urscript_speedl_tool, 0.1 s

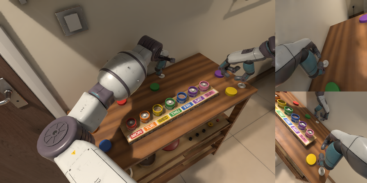R 375 540 547, 0 100 0, -75 0 67, 7, tips 24 39 134, 27 77 136, 9 55 93. L 65 571 678, -4 100 7, -40 5 -91, 7, tips 24 -39 133, 27 -78 136, 9 -54 93. Camera 609, -8 73 68, 99 11 0

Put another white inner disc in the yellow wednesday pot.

speedl(in_tool([-0.143, -0.115, 0.050, 0.02, -0.02, -0.14]), a=5) # right
rq_move(241) # right
set_thumb([0.000, 0.000, 0.000]) # right
set_index([0.000, 0.000, 0.000]) # right
set_middle([0.000, 0.000, 0.000]) # right
speedl(in_tool([0.002, -0.001, 0.011, 0.00, 0.00, 0.00]), a=5) # left
rq_move(239) # left
set_thumb([0.000, 0.000, 0.000]) # left
set_index([0.000, 0.000, 0.000]) # left
set_middle([0.000, 0.000, 0.000]) # left
